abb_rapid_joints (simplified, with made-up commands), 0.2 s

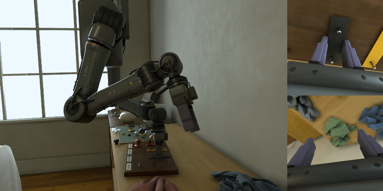R joints -24 5 30 139 0 -99 0, 284 -480 288, 21 -39 -90, 42 86 -27, 94. L joints -5 6 -50 93 -5 -85 53, 253 -23 37, 0 0 -100, 5 100 0, 34. Torso joints 563. Base. Camera 87 -1114 448, 9 99 -9, 100 -9 -3
T_ROB_R: MoveAbsJ [-24.0,5.0,30.1,139.0,-0.3,-99.0,0.1], v10, fine, tool0;
T_ROB_R: g_MoveTo 94.0;
T_ROB_L: MoveAbsJ [-4.6,6.1,-50.4,93.0,-5.4,-85.2,53.0], v10, fine, tool0;
T_ROB_L: g_MoveTo 34.0;
Set_torso [563.2];
Set_base [0.0,0.0,0.0];

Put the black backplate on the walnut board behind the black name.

T_ROB_L: MoveAbsJ [-4.6,6.1,-50.4,92.8,-5.4,-85.1,53.0], v10, fine, tool0;
T_ROB_L: g_MoveTo 47.4;
